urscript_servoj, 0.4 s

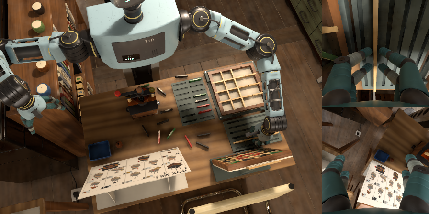R joints 97 102 -65 129 -70 115 91, 286 -394 353, 0 0 -100, -50 87 0, 112, tips 19 -66 131, 19 66 131, -19 66 131, -19 -66 131. L joints 58 63 -78 71 82 -70 8, 486 455 24, 0 -1 -100, -100 0 0, 13, tips 19 15 131, 19 -14 131, -19 -14 131, -19 14 131. Torso joints 749. Base. Camera 686 -37 1232, -35 6 -93, 23 97 -2
servoj([1.6894, 1.7819, -1.1355, 2.2467, -1.2245, 2.0074, 1.5876]) # right
rq_move(0) # right
set_thumb([0.019, -0.066, 0.131]) # right
set_index([0.019, 0.066, 0.131]) # right
set_middle([-0.019, 0.066, 0.131]) # right
set_ring([-0.019, -0.066, 0.131]) # right
servoj([1.0189, 1.0958, -1.3677, 1.2321, 1.4357, -1.2153, 0.1310]) # left
rq_move(226) # left
set_thumb([0.019, 0.015, 0.131]) # left
set_index([0.019, -0.014, 0.131]) # left
set_middle([-0.019, -0.014, 0.131]) # left
set_ring([-0.019, 0.014, 0.131]) # left
set_torso([0.749])
set_base([0.000, 0.000, 0.0000])

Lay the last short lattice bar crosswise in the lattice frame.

servoj([1.0063, 1.0855, -1.3701, 1.2186, 1.4314, -1.1982, 0.1287]) # left
set_thumb([0.019, 0.015, 0.132]) # left
set_middle([-0.019, -0.015, 0.131]) # left
set_base([0.000, 0.000, 0.0001])
